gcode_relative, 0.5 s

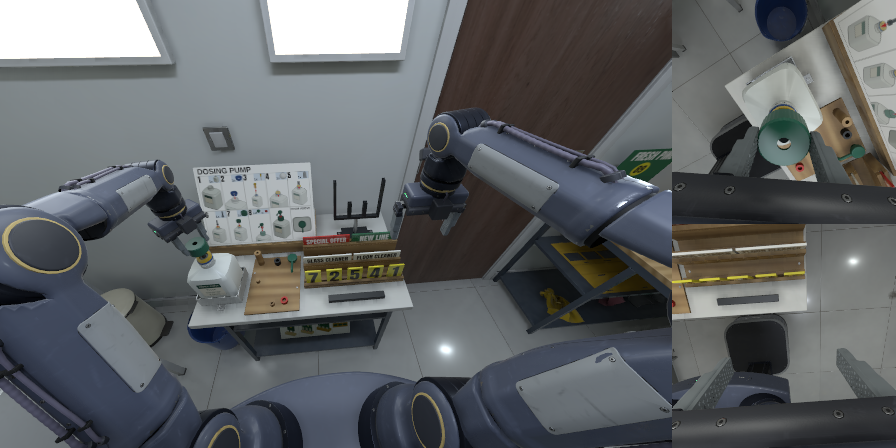R 377 -237 1180, 0 0 -100, 0 -100 0, 110. L 506 345 1058, 0 0 -100, 81 -59 0, 52. Base. Camera 53 -9 1552, 70 -8 -71, -11 -99 0

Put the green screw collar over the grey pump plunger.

T1 G91 G1 X-0.1 Y-0.3 Z0.0
T2 G91 G1 X0.0 Y0.1 Z-7.3 A0.0 B0.0 C0.0 S44.4
